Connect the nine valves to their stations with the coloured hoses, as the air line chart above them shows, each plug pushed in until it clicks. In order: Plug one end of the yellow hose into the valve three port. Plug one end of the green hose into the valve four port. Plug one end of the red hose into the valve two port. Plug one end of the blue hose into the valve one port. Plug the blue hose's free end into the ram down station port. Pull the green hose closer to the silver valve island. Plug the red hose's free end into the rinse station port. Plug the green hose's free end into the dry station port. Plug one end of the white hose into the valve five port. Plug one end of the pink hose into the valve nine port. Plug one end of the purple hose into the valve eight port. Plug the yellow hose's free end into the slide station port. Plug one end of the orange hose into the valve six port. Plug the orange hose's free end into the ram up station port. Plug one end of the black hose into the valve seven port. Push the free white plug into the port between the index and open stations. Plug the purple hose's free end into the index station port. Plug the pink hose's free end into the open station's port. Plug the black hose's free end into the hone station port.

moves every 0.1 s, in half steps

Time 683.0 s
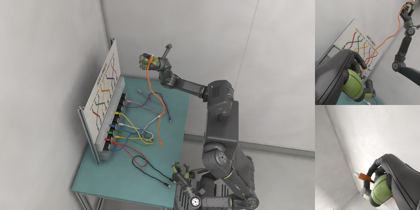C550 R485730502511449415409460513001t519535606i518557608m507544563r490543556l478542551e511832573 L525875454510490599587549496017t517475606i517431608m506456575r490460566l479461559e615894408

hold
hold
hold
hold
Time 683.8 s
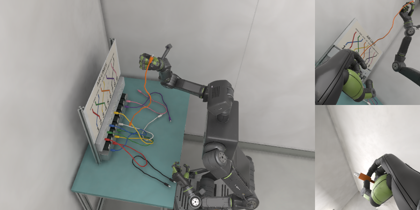C550 R485730502511449415410459513001t518535606i518557608m507544563r490543556l478542551e511832573 L525875454510490599587549496017t517475606i517431608m506456575r490460566l479461559e615894408

hold
hold
hold
hold
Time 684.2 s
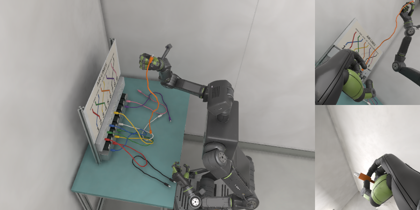C550 R485730502511449415410459513001t519535606i518557608m507544563r490543556l478542551e511832573 L525875454510490599587549496017t517475606i517431608m506456575r490460566l479461559e615894408

Rt501523484i506476480
hold
hold
hold
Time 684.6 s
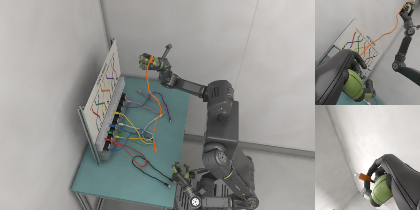C550 R485730502511449415410459513001t518535606i518557608m507544563r490543556l478542551e511832573 L525875454510490599587549496017t517475606i517431608m506456575r490460566l479461559e615894408

hold
hold
hold
hold
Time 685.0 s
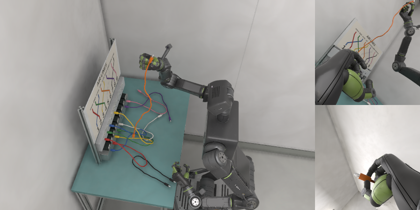C550 R485730502511449415410459513001t517535606i518557608m507544563r490543556l478542551e511832573 L525875454510490599587549496017t517475606i517431608m506456575r490460566l479461559e615894408

hold
hold
hold
hold
